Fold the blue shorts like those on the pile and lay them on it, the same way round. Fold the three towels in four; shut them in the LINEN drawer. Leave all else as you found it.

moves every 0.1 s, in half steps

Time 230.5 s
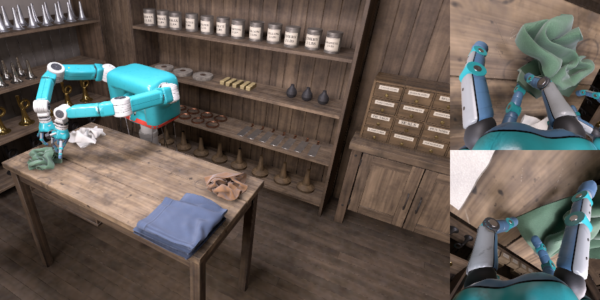C530 R263729657499600498456498410035t500476623i592500612m500524623r404500608e257651726 L292721623475596490414473458000t500508626i576500622m500495628r424500622e377662634

R503540503491500503500
R503534503493500504500
R503520503
hold
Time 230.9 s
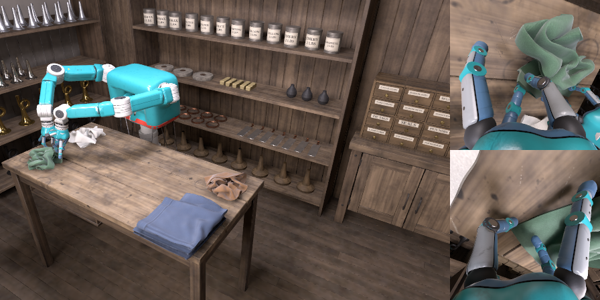C530 R264735657497600494456493411035t500476623i592500612m500524623r404500608e256653726 L292721623475596490414473458000t500508626i576500622m500495628r424500622e377662634

hold
hold
R501498501
R500502500
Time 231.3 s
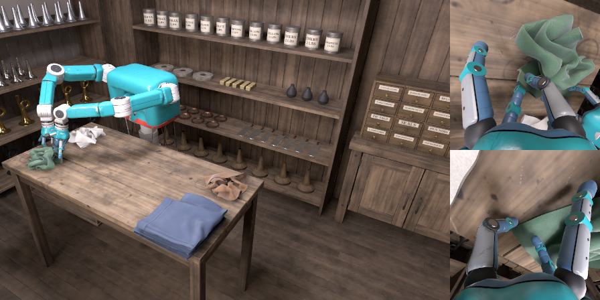C530 R264736657497600494456493411035t500476623i592500612m500524623r404500608e256653726 L292721623475596490414473458000t500508626i576500622m500495628r424500622e377662634

R500504500
R501504501
R501504501
R501504501
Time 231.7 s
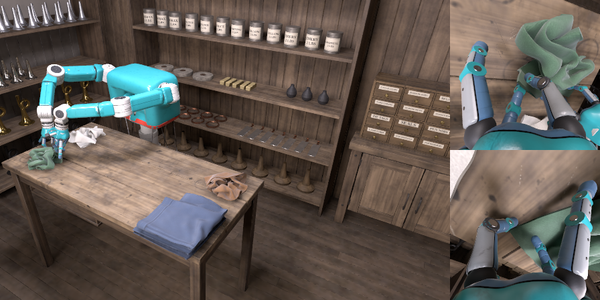C530 R264737657497600494456493411035t500475623i592500612m500524623r404500608e256654726 L292721623475596490414473458000t500508626i576500622m500495628r424500622e377662634

R501504501
hold
R500504500
Rt500499500
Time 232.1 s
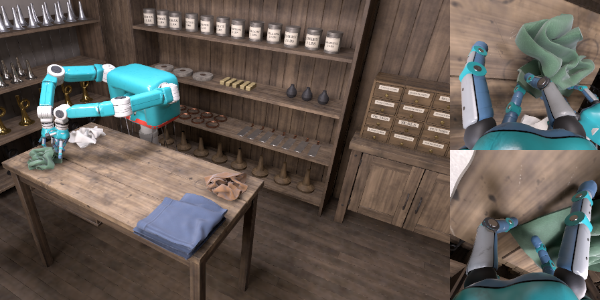C530 R264737657497600494456493411035t500475623i592500612m500524623r404500608e256654726 L292721623475596489414473458000t500508626i576500622m500495628r424500622e377662634

hold
Rm500501500
R501504501
hold
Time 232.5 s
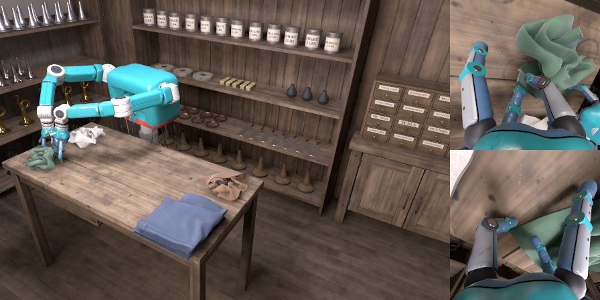C530 R264737657497600494456493411035t500475623i592500612m500524623r404500608e256655726 L292721623475596490414473458000t500508626i576500622m500495628r424500622e377662634

hold
Rt500504500m500496500
hold
Rm500496500
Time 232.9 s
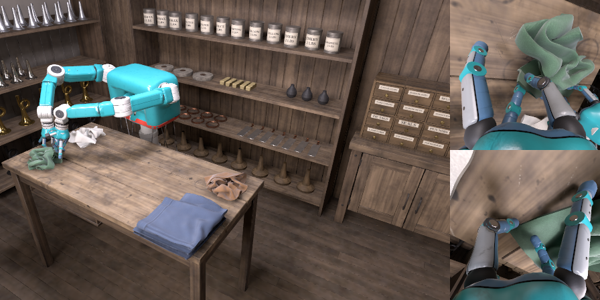C530 R264737657497600494456493411030t500478623i592500612m500522623r404500608e256655726 L292721623475596490414473458000t500508626i576500622m500495628r424500622e377662634

Rt500504500m500496500
Rt500504500m500496500
R500504503m500496500
Rt500504500m500496500
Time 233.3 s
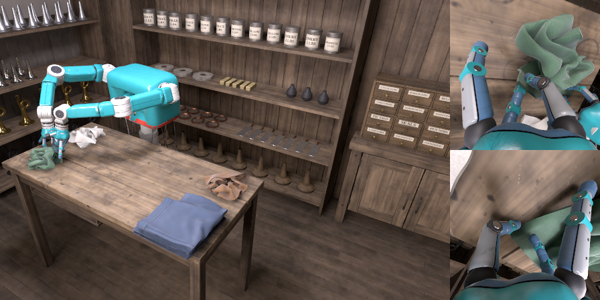C530 R264737656497600494456493411023t500482623i592500612m500519623r404500608e256655726 L292721623475596490414473458000t500508626i576500622m500495628r424500622e377662634

Rt500504500m500496500
Rm500496501
Rt500504501m500496501
R501506504m500496500
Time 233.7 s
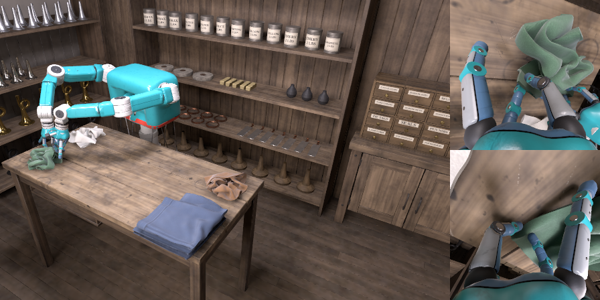C530 R263737656497600493456492411015t500486623i592500612m500515623r404500608e256655726 L292721623475596490414473458000t500508626i576500622m500495628r424500622e377662634

R501506504t500504500m500499500
Rt500505500m500501500
Rt500505500
Rt500505500
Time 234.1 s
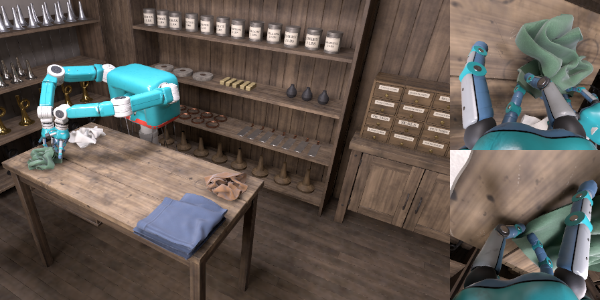C530 R264737656497600493456493411009t500492623i592500612m500514622r404500608e256655726 L292721623475596490414473458000t500508626i576500622m500495628r424500622e377662634

Rt500505500
Rt500505500
Rt500505500
Rt500505500
